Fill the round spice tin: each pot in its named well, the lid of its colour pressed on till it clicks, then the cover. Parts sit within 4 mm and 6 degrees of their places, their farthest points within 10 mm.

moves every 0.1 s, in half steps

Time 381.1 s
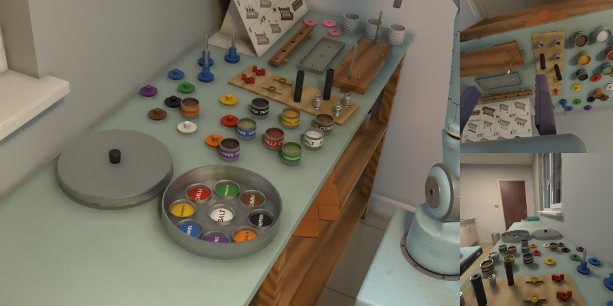C537 R609654609500600500456500410072e623607529

hold
R493512496
R482528487
R465550476
R452570469
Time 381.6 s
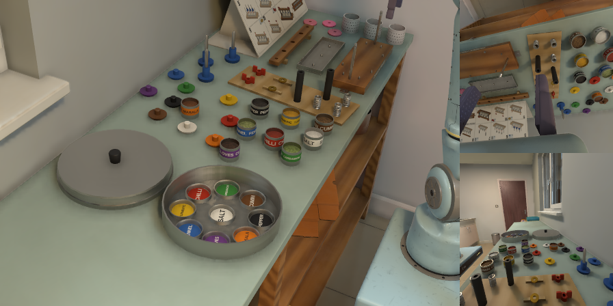C537 R604662606500600500456500410072e622606527

R444584463
R442588462500500500485
R442584462
R442584462
R442584462
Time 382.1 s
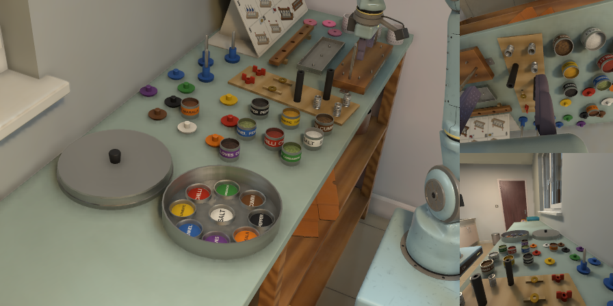C537 R588686595500600500456500410071e618606525

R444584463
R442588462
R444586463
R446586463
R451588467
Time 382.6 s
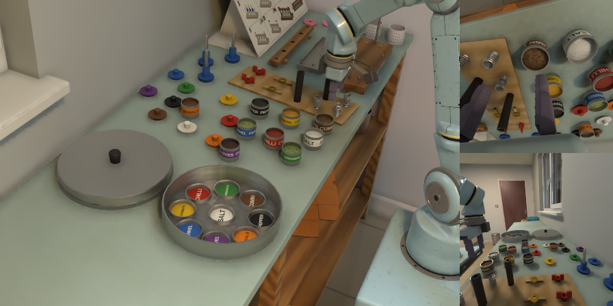C537 R573709585500600500456500410057e610609530

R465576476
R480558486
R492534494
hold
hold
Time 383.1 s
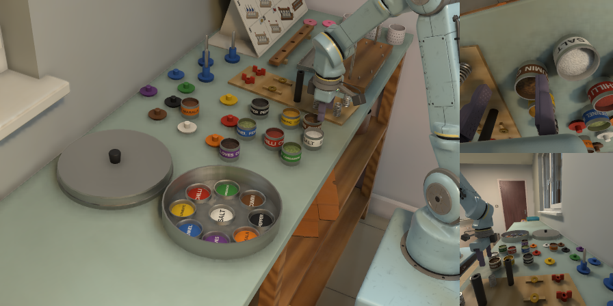C537 R569720582500600500456500410057e605613536

hold
hold
R496492501500504500500
R489486500500508500500
R480488500500516500500
R473494501500524500500
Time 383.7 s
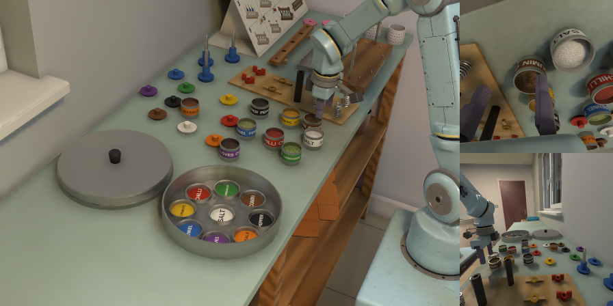C537 R567718582500600500450500413057e604612535

R472498503500528500500
R475502503500526500500
R479508501500518500500
R484514499500510500500
hold
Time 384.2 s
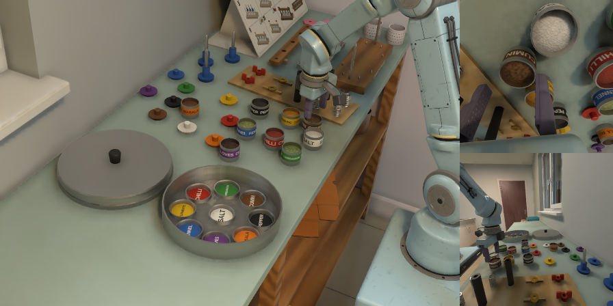C537 R561719583500600500434500425057e599614535

R497502500
hold
hold
R500520500
R500538500
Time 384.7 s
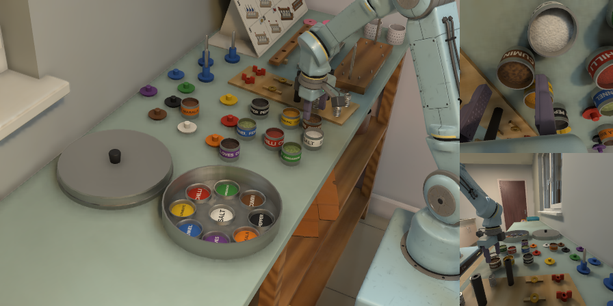C537 R560721583500600500434500425057e598615536

R501538501
R504524501500500500484
hold
R501502501
R501500501
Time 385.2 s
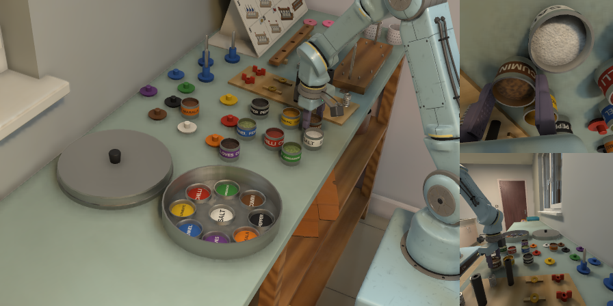C537 R561727583500600500434500425048e596617539

hold
hold
R500500500500500500490
hold
hold
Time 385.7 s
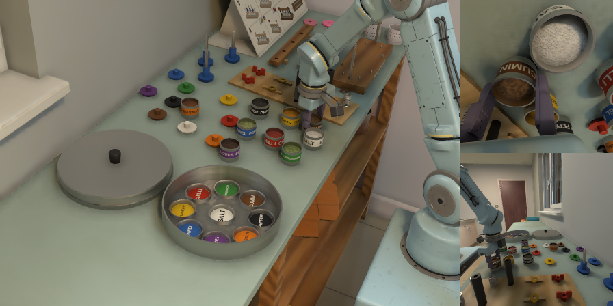C537 R561727583500600500434500425047e596617540

R500480500
R499456499500498500500
R493430487501492499500
R487420473500488500500
R472436446500484500500
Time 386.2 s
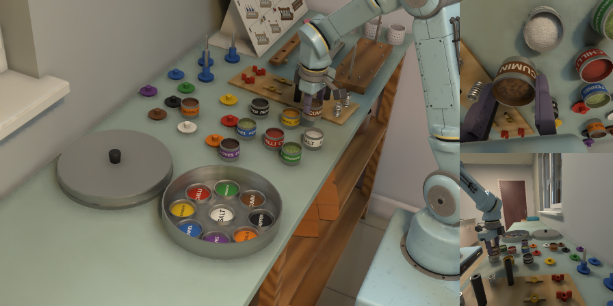C537 R559712579500600501439500421047e601612532

R462464425500480500500
R452486412500478500500
R454494408500478500500
R451500408499478499500
R452502409499480499500
